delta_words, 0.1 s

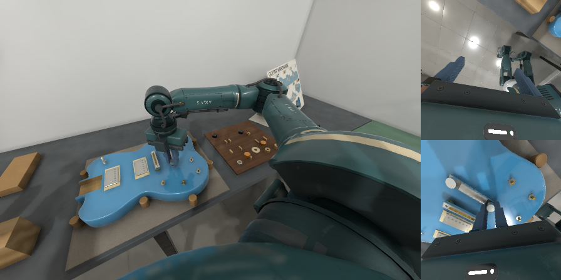R -127 355 331, 0 100 0, 97 0 -25, 17. L -440 86 -158, 0 100 0, 73 0 69, 110. Base. Head -43 39. Camera 424, 0 63 78, 100 0 0

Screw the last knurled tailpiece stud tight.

R near 1 cw 29 close 16 L right 0 B500500500 E500500
